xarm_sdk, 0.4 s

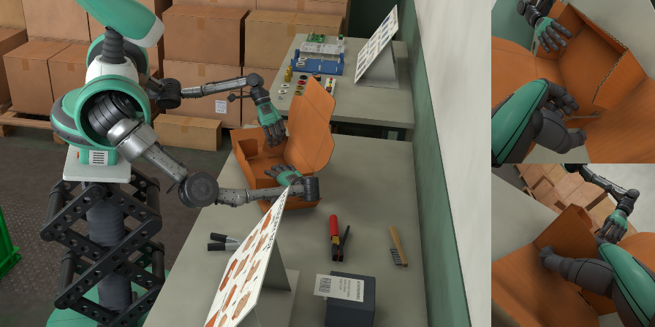R 543 -91 6, 7 46 -89, -30 86 42, 72, tips 78 57 94, 32 141 100, 4 148 106, -18 145 97, -40 123 85. L 553 184 63, 24 1 -97, -8 100 -1, 34, tips 15 -22 125, 21 -71 126, 4 -71 126, -12 -72 122, -28 -73 109. Base. Camera 158 -1586 993, 15 86 -49, 99 -16 2
right.set_servo_cartesian([542.8, -90.9, 5.7, 154.7, 11.3, -165.8])
right.set_gripper_position(641)
right.move_thumb(78.2, 57.1, 93.9)
right.move_index(32.3, 140.6, 100.1)
right.move_middle(4.3, 148.3, 106.2)
right.move_ring(-17.8, 145.0, 97.3)
right.move_little(-39.9, 123.2, 84.6)
left.set_servo_cartesian([553.0, 183.9, 62.5, -179.7, 14.0, -175.3])
left.set_gripper_position(298)
left.move_thumb(14.6, -22.4, 124.7)
left.move_index(20.8, -71.3, 125.8)
left.move_middle(3.6, -70.9, 125.7)
left.move_ring(-12.3, -71.7, 121.7)
left.move_little(-27.6, -73.4, 109.0)
base.move(0.0, 0.0, 0.0)

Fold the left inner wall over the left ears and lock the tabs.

right.set_servo_cartesian([541.8, -89.4, -4.5, 154.6, 9.4, -165.6])
right.set_gripper_position(746)
right.move_thumb(85.7, 49.3, 90.6)
right.move_index(23.5, 143.7, 95.9)
right.move_middle(4.3, 152.8, 102.8)
right.move_ring(-17.4, 144.4, 97.9)
right.move_little(-39.9, 123.9, 83.9)
left.set_servo_cartesian([554.8, 184.1, 61.0, -179.7, 13.9, -175.3])
left.set_gripper_position(168)
left.move_thumb(14.7, -30.4, 124.7)
left.move_index(20.8, -61.7, 125.9)
left.move_middle(3.7, -62.7, 125.7)
left.move_ring(-12.2, -64.9, 121.7)
left.move_little(-27.7, -66.7, 109.0)
